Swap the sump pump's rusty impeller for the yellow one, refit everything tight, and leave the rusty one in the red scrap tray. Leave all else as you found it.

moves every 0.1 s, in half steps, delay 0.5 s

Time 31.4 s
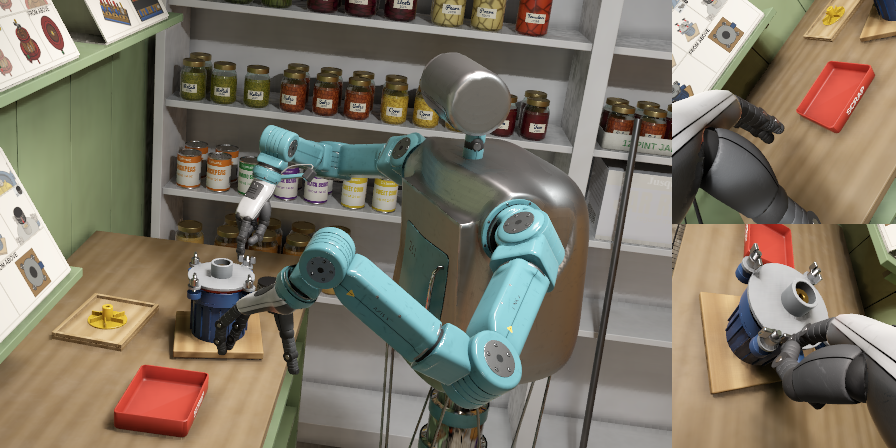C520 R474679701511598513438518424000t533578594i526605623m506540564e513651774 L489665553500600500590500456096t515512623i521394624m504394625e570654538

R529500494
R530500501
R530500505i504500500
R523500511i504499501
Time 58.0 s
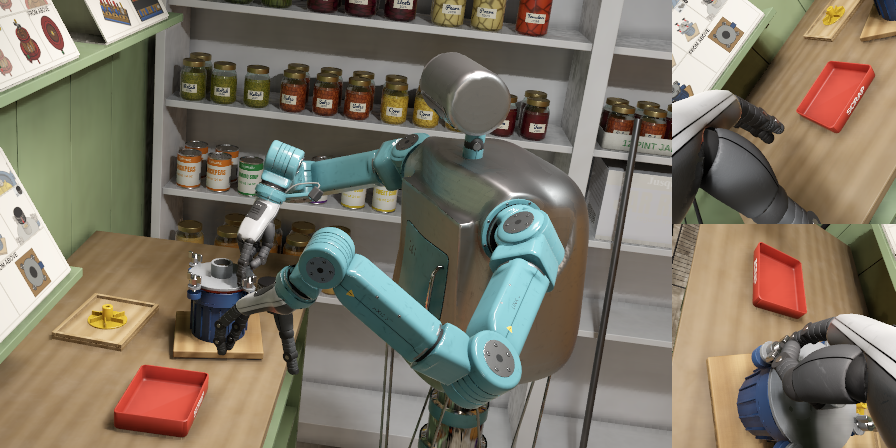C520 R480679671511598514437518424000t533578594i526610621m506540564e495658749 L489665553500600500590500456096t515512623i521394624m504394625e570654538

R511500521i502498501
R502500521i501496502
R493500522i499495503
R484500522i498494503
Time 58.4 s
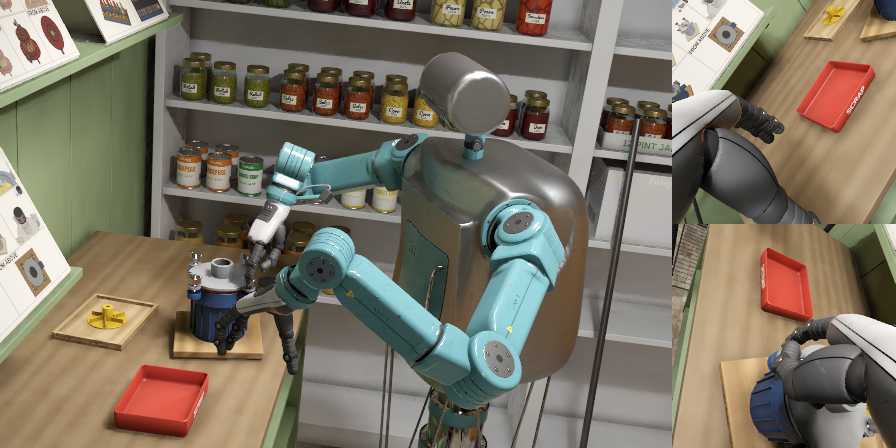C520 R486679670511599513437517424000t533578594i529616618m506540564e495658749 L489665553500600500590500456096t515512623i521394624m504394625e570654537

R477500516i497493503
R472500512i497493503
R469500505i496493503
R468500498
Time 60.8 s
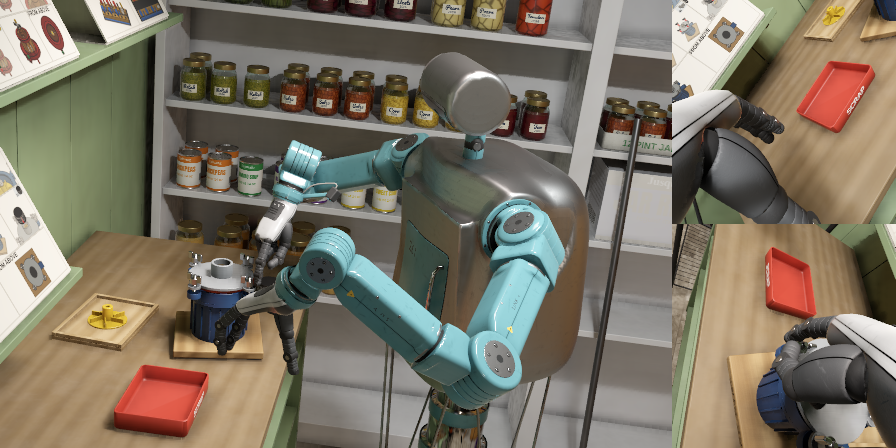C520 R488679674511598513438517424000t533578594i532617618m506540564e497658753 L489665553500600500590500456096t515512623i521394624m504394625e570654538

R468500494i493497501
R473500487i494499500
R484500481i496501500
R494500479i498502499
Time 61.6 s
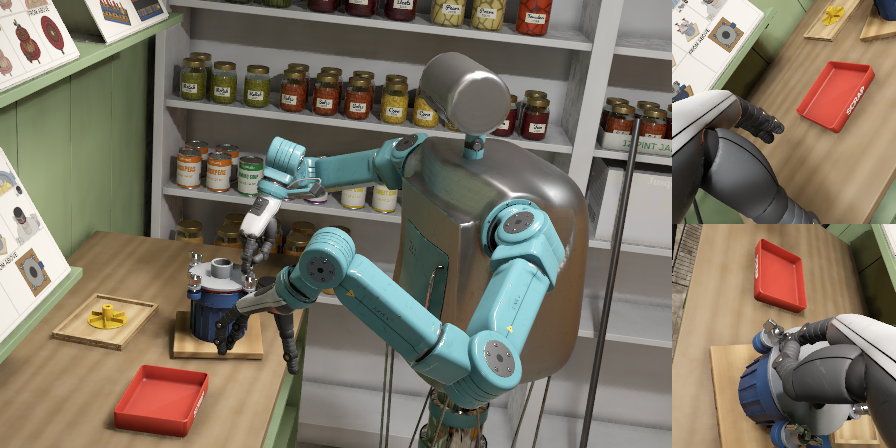C520 R479679676511598514438518423000t533578594i528603623m506540564e497657753 L489665554500600500590500456096t515512623i521394624m504394625e570654538

R531500491i504506498
R534500496i506504499
R533500503i506500500
R528500511i504498501
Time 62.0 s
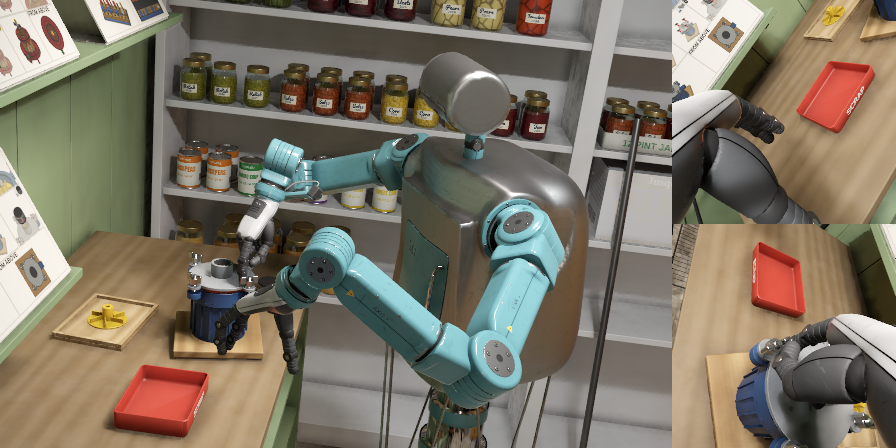C520 R479679672511598514437518424000t533578594i524603623m506540564e495658749 L489665553500600500590500456096t515512623i521394624m504394625e570654538

R518500518i504497501
R511500521i502496502
R501500524i501495502
R491500522i499494502
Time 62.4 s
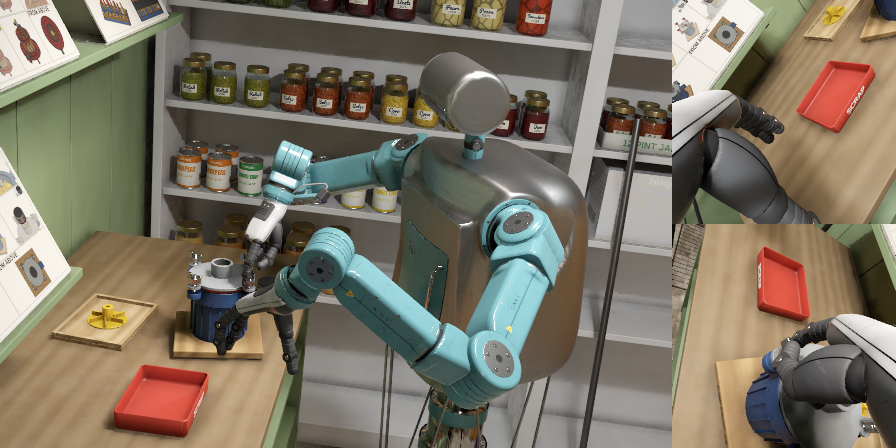C520 R485679670511599513437517424000t533578594i527616619m506540564e495658748 L489665553500600500590500456096t515512623i521394624m504394625e570654537

R483500520i498495502
R477500516i498494502
R471500510i497495502
R470500502i497496502
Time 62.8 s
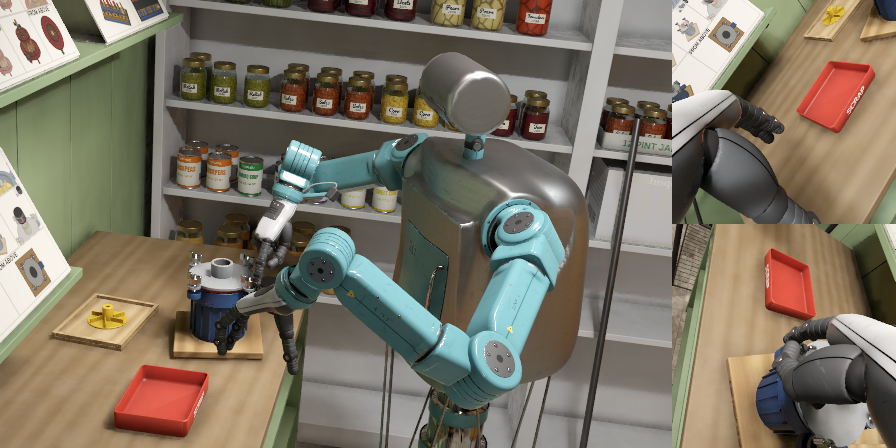C520 R488679673511598513438517424000t533578594i531615619m506540564e496658751 L489665553500600500590500456096t515512623i521394624m504394625e570654538

R469500496
R475500490i498502499
R485500483i499503499
R492500479
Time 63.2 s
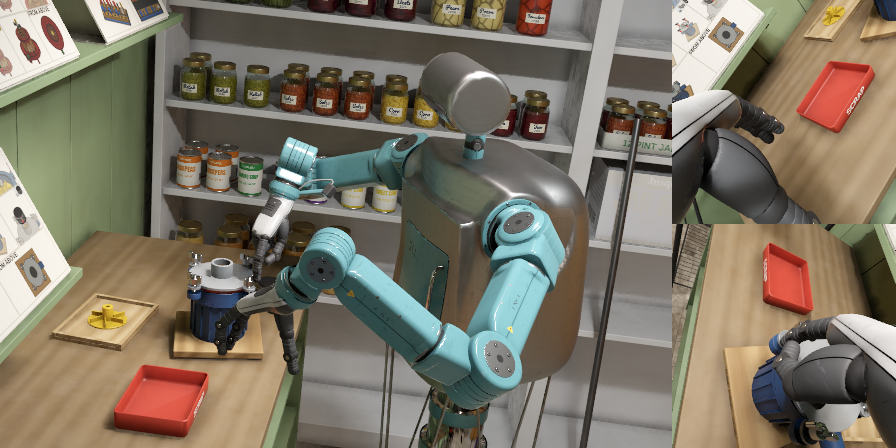C520 R485679677511598513438518423000t533578594i532609621m506540564e498657756 L489665553500600500590500456096t515512623i521394624m504394625e570654538

R498500479i500502499
R505500479
hold
R503500496
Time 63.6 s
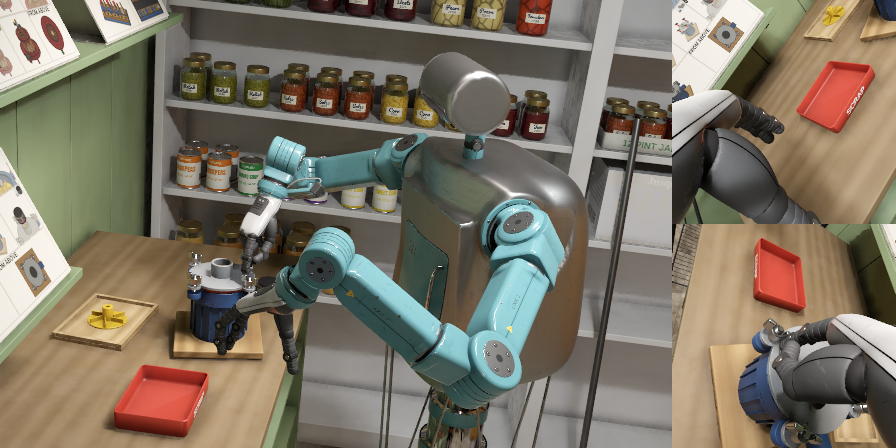C520 R479679677511598514438518424000t533578594i529606623m506540564e498657754 L489665553500600500590500456096t515512623i521394624m504394625e570654538

hold
R500500500
hold
R497498504
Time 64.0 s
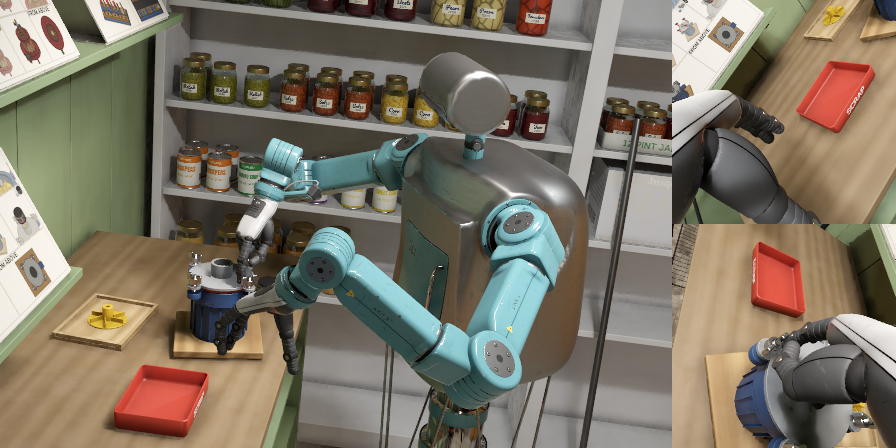C520 R479679672511598514438518424000t533578594i528609621m506540564e495657750 L489665553500600500590500456096t515512623i521394624m504394625e570654538

R494494510
R496476509500504500500
R496458502498512501500
R498462492497532504500e482480482
R498478483496554505500e478470480
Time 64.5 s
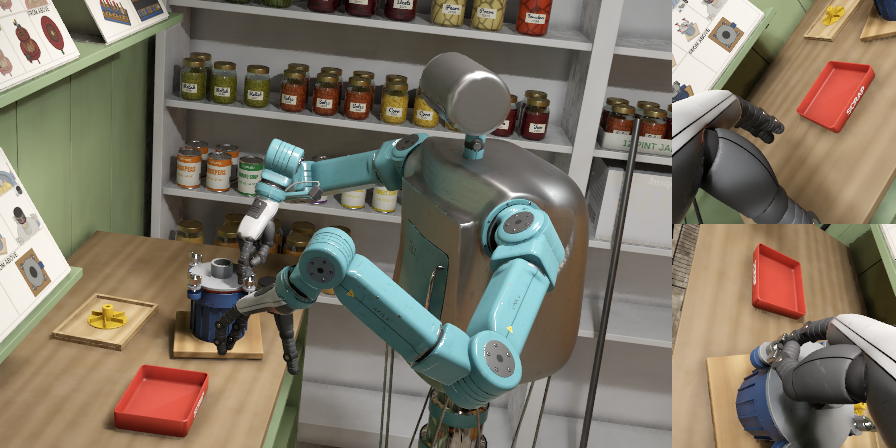C520 R479679672511598514438518424000t533578594i529610621m506540564e495657750 L489665553500600500590500456096t515512623i521394624m504394625e570654538

R498490479495564507500e475458477
R497494477496566509500e473450469
R497498477497568508500e471448456
R496498475497568508500e472448445
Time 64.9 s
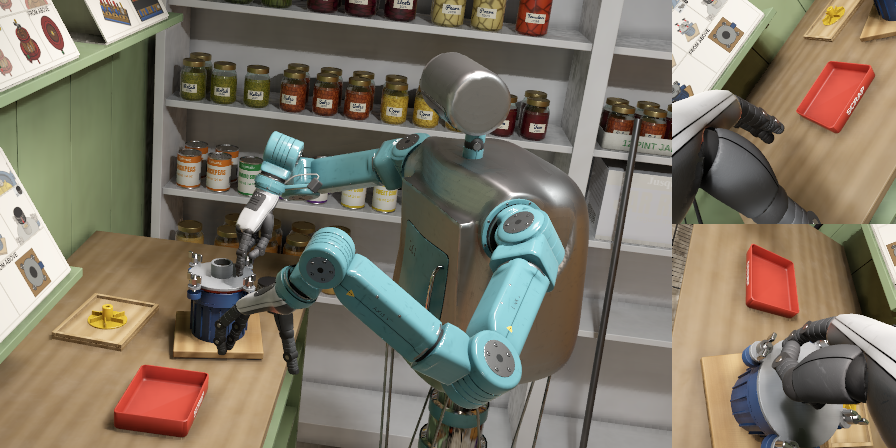C520 R478673673511599512433516428000t533578594i529610621m506540564e493654748 L489665553500600500590500456096t515512623i521394624m504394625e570654538

R496498475497566508500e475448437
R498498474500566509500e476438431
R498500474502566508500e481420427
R499500476502562508500e490414427
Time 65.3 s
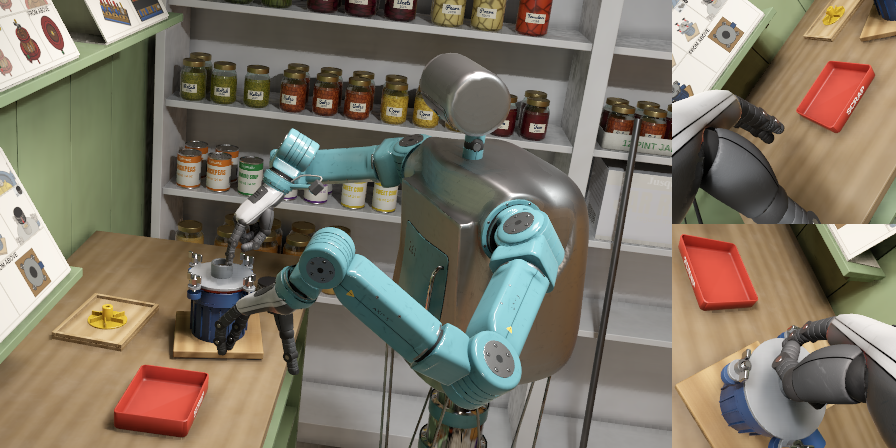C520 R477671668510599504407510466000t533578594i529610621m506540564e487644742 L489665553500600500590500456096t515512623i521394624m504394625e570654538

R498498483501548506500e498434443
R499498489500532504500e502458463
R500500496499516503500e502480481
R499500498
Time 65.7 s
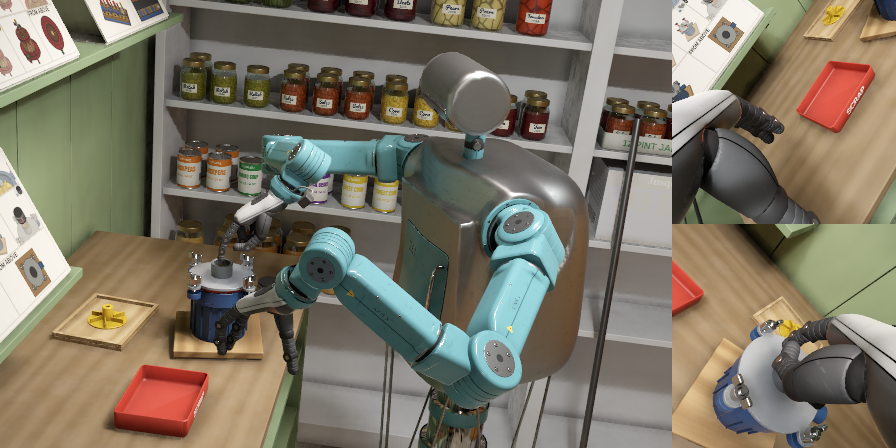C520 R476671663504600500401504514000t533578594i529610621m506540564e482631727 L489665553500600500590500456096t515512623i521394624m504394625e570654538

hold
R500500500500500500500
R500500500
hold
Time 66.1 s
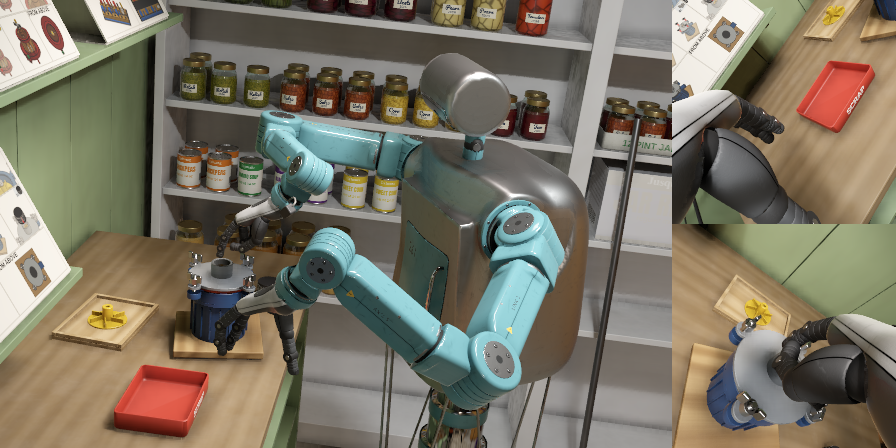C520 R476670659500600500410500544000t533578594i529610621m506540564e482621719 L489665553500600500590500456096t515512623i521394624m504394625e570654537

Rt500494508i499500501m500499504
Rt497472524i498498502m499498522
Rt491441532i496497503m500526553
Rt487424522i496496502m501560555
Rt485435506m501560537
Rt489460497m501545510
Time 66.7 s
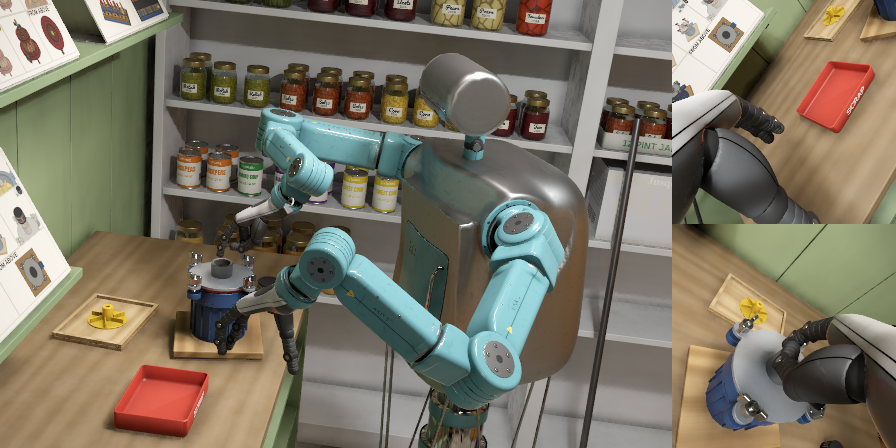C520 R476670659500600500410500545000t533578594i529610621m506540564e482621718 L489665553500600500590500456096t515512623i521394624m504394625e570654537

Rm500520500
hold
hold
Rt500499500
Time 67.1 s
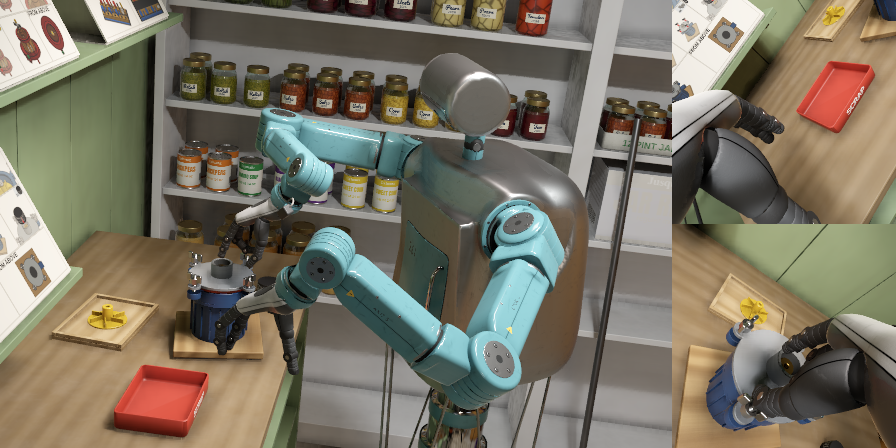C520 R476670659500600500410500544061t524515628i524607624m506575623e482621718 L489665553500600500590500456096t515512623i521394624m504394625e570654537

hold
hold
hold
hold
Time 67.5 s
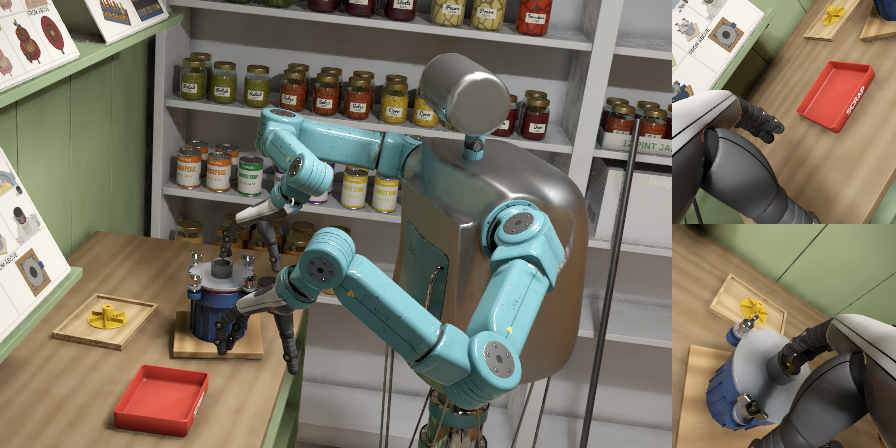C520 R476670659500600500410500544096t515487623i524606624m506606625e482621718 L489665553500600500590500456096t515512623i521394624m504394625e570654537

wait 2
R502502499500502500500t500508502i500493502m500497500e501494497
R502506499500506500500t500514502i500487502m500492500e502488495
R502508499500508500500t500516501i500485501m500488500e502486495
R500508500500506500500t500512500i500489500m500488500e502488495
R498508501500506500500t500509499i500491499m500488500e502488495
R500508500500506500500t500511500i500489500m500488500e502488495
R500508500500506500500t500514500i500488500m500488500e501494493
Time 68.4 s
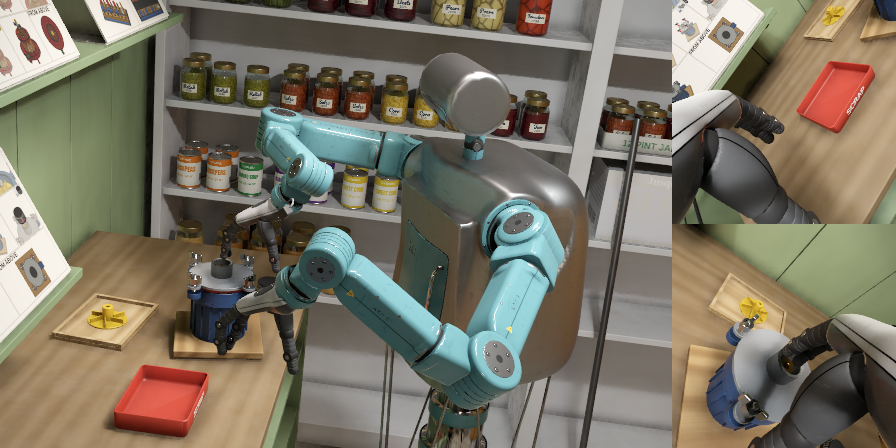C520 R476671659500600500411500546092t515494624i524599626m506603625e482620718 L489665553500600500590500456096t515512623i521394624m504394625e570654538

R500508500500506500500t500513500i500488500m500488500e501494493
R500510500500506500500t500510500i500488500m500488500e501490497
R500510500500506500500t500509500i500493500m500488500e503490492
R500514500t500502500i500495500m500495500e503490492
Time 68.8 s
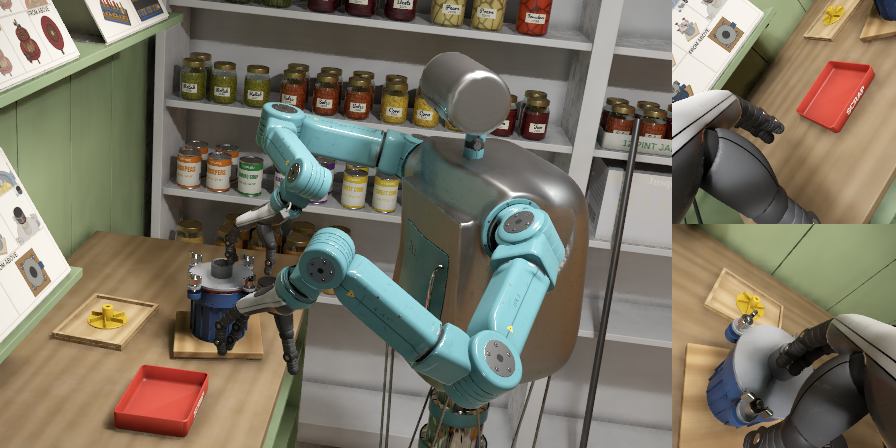C520 R476673659500600500413500550066t515507624i524586625m506589625e482618717 L489665553500600500590500456096t515512623i521394624m504394625e570654538

R500516500t500503500i500496500m500495500e503492492
R500514500i500498499m500498499e502494495
R500514500t501513497i499493499m500493498e502494495
R500514500t500501500i500499500m500499500e502492495
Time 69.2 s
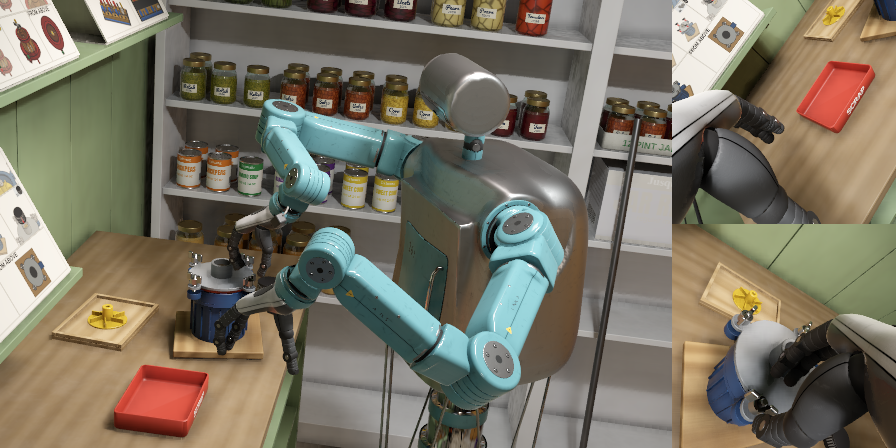C520 R476675659500600500416500554034t515523624i524570626m506572625e483615715 L489665553500600500590500456096t515512623i521394624m504394625e570654537

R500512500t501511497i499494499m500495499e503488496
R500512500t499496501i501503500m500501501e503488496
R500510500500502500500e502492495
R501508502t499494502i501504501e501496497
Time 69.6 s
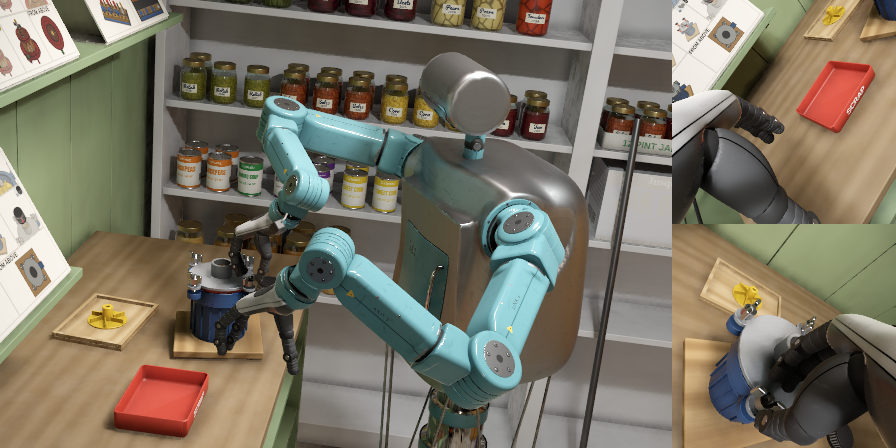C520 R476678659500600500416500555025t516527624i523566625m506567625e483614714 L489665553500600500590500456096t515512623i521394624m504394625e570654537

hold
Rt500499500
hold
Rt500505500i500497500m500498500
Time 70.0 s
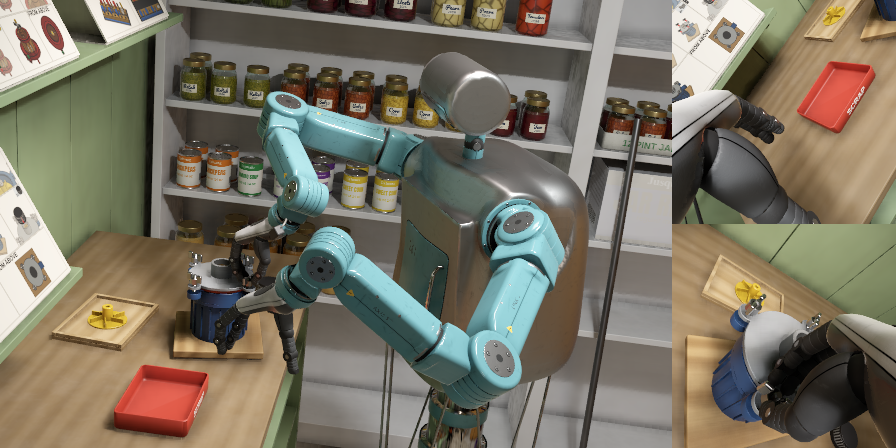C520 R476681659500600500416500555021t515530624i524565625m506565625e484612713 L489665553500600500590500456096t515512623i521394624m504394625e570654537

Rt500505500i500495500m500495500
Rt500505500i500495500
Rt500505500i500495500m500495500
Rt500504500i500495500m500495500
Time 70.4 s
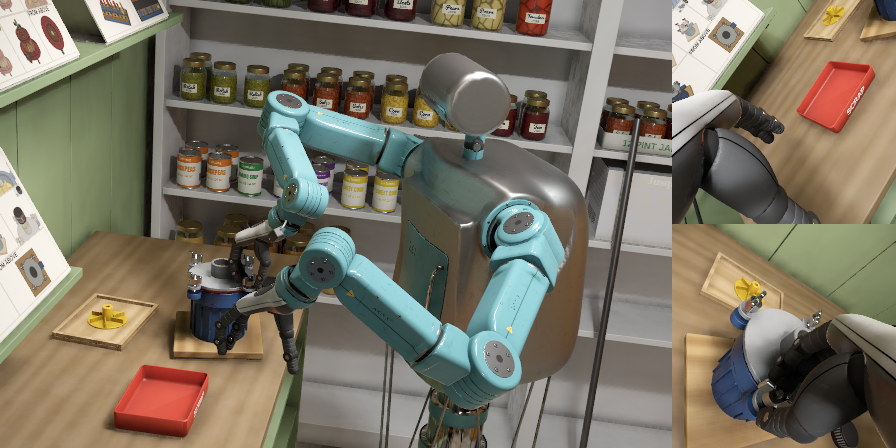C520 R476681659500600500417500555025t515527624i524567625m506566625e484612713 L489665553500600500590500456096t515512623i521394624m504394625e570654537

Rt500504500i500495500m500495500
Rt500499500m500495500
Rt500506498i499497499m500498499
Rt501513496i498495498m500497498
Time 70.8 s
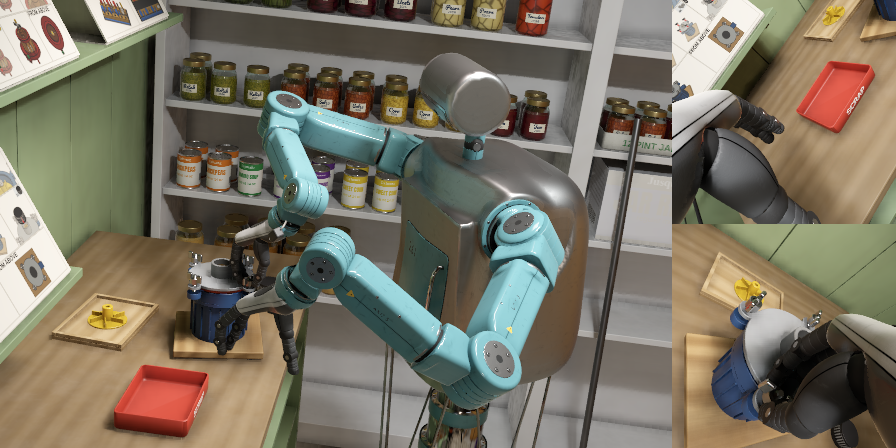C520 R476681659500600500417500555014t515532624i524562625m506561625e484612713 L489665553500600500590500456096t515512623i521394624m504394625e570654537

Rt502519493i498494497m500495496
Rt502517494i499493497
Ri499492497m500493497
Rt502515495i498491497
Rt502510497i498493498m500496499
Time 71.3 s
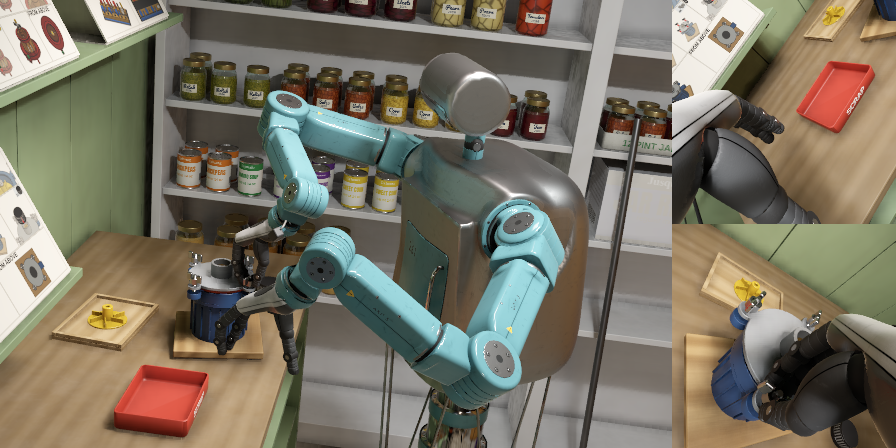C520 R476681659500600500417500555011t515532625i524558626m506558626e484612713 L489665553500600500590500456096t515512623i521394624m504394625e570654537

Rt502512497m500495498
R499500498t502511497m500496498
hold
Ri499494498
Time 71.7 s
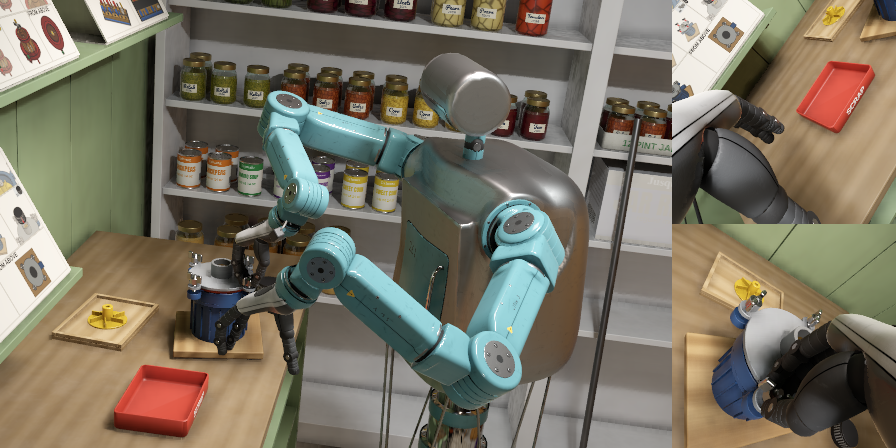C520 R476681659500600500417500555008t515535624i524559625m506558625e484612713 L489665553500600500590500456096t515512623i521394624m504394625e570654537

hold
R500500500499492498500
R500500500499452498500
R498498501500412500500e502488571
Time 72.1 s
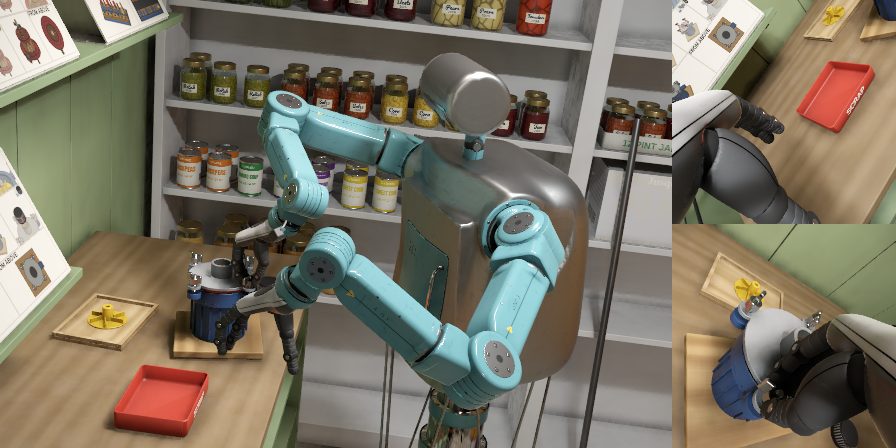C520 R476681659500600500417500555009t515535624i524559625m507558625e484612713 L489665553500600500590500456096t515512623i521394624m504394625e570654537

R500498500500392500500t502512496m499495498
R499496498500394500500t503514496i499493498m499494498e512492604
R499488498498426501500t503516495i499492497m499493497
R499478498498462501500
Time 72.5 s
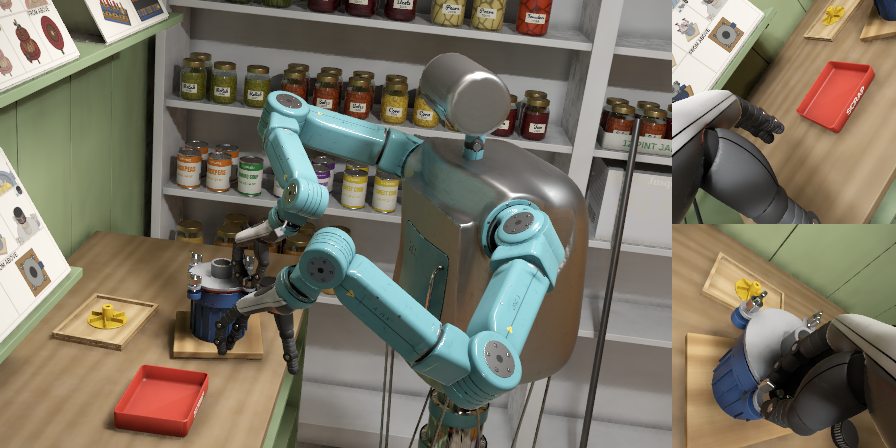C520 R476681659500600500413500550009t515535624i524559625m507558625e484611716 L489665553500600500590500456096t515512623i521394624m504394625e570654537

R501468497500478500500
R500464496499482498500
R499468476499492498500
R499480453500504500500
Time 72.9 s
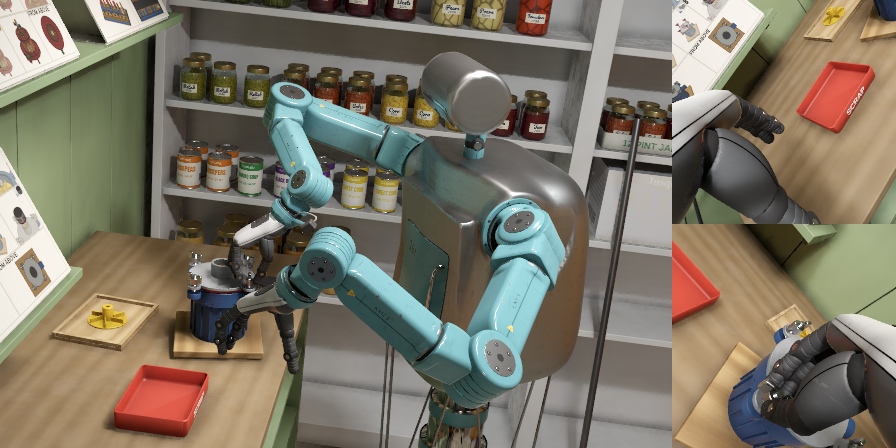C520 R476680659500600500402500479008t515535624i524559626m506558625e486610734 L489665554500600500590500456096t515512623i521394624m504394625e570655537

R500508430500512500500e487492408
R500538417500516500500
R500562421500518500500
R500578435500516500500
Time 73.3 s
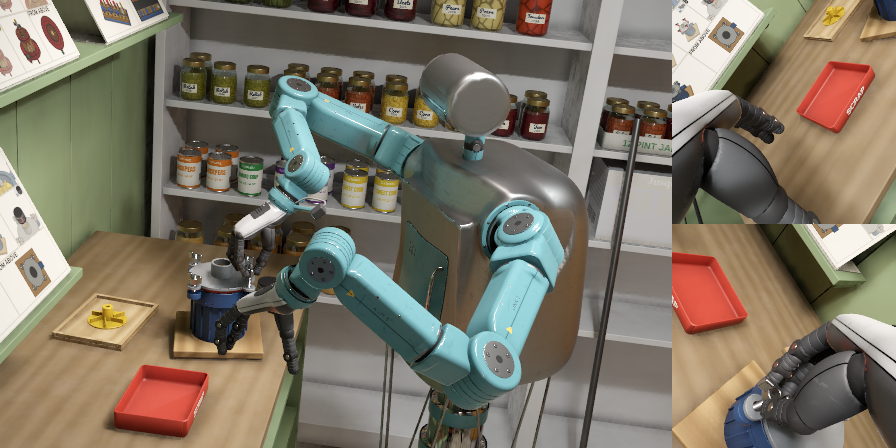C520 R476674658500600500407500463007t515536624i525559625m506557624e488607737 L489665553500600500590500456096t515512623i521394624m504394625e570654537

R500590451500516500500
R501596462498516501500i497490497m500495498e500558433
R501600475498516501500
R501600484498516501500
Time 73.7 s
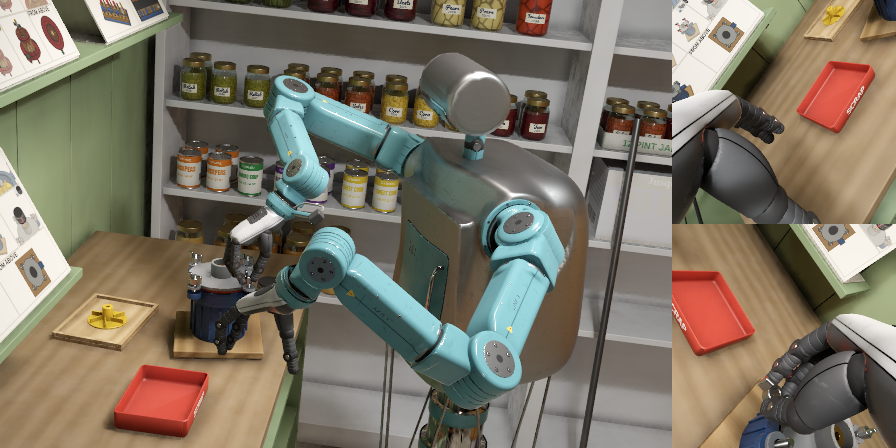C520 R476677643500600500404500471007t516536624i525559625m506557624e484609717 L489665553500600500590500456096t515512623i521394624m504394625e570654537

R500596491500516500500
R500582496500512500500e506576481
R501560497498508501500
R500538500t501513496i499491497m500497499
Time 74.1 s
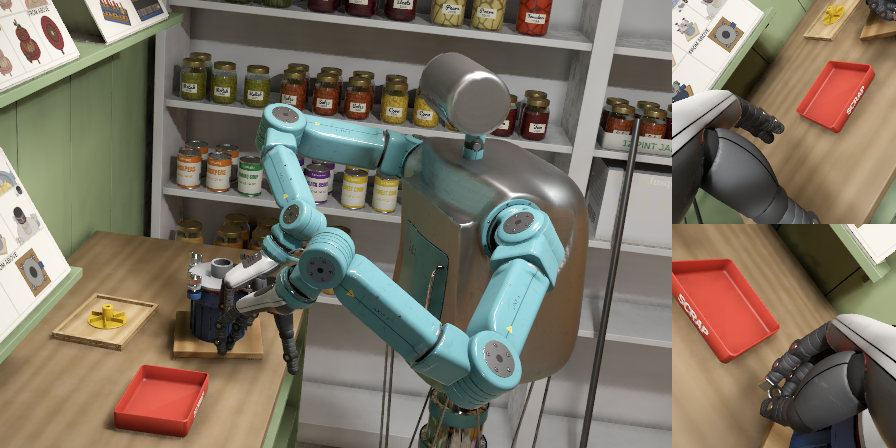C520 R475694634501600500402501481007t516536624i525559626m506557624e483618705 L489665553500600500590500456096t515512623i521394624m504394625e570654538

R500518500t501510497i499492497m500498499
R501506502
Rt501511496
Rt501513496i498491497m500496498
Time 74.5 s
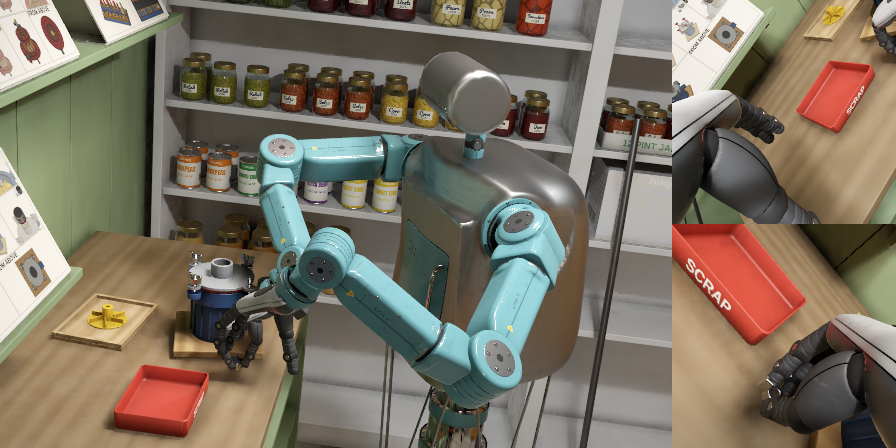C520 R476716631501600500400501493008t516536624i524560626m506557625e485637697 L489665553500600500590500456096t515512623i521394624m504394625e570654538

Rt501510497i498493498
R501502502502498499500t501503499i499498499m500499499
Rt500499500i500501500m500501500
Rt500499500i500501500m500502500
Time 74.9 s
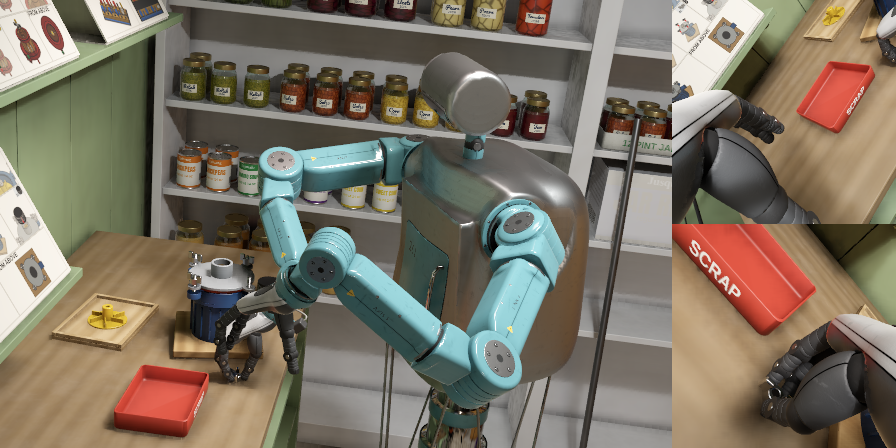C520 R475719631500600499400500493008t515535624i524560626m506557625e485638697 L489665553500600500590500456096t515512623i521394624m504394625e570654538

R501504502500498500500t500498500i500502500m500502500
Rt500497500i500503500m500503500
R501502502t500493500i500506500m500506500
R501498502502498499500t500486500i500513500m500512500
